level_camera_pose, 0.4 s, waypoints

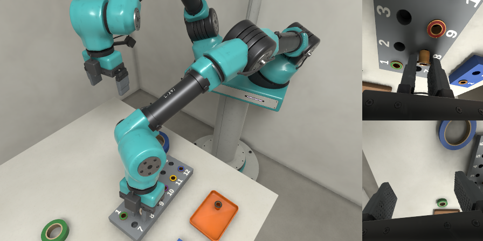R -211 388 560, 0 100 0, 88 0 -47, 94. L -100 568 261, -10 98 -19, 89 0 -45, 21. Camera 632, 0 69 72, 100 0 0
R447597390500600500588500453094 L475642315490598481589500455021

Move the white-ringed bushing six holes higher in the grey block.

L476640317480591463588500453000
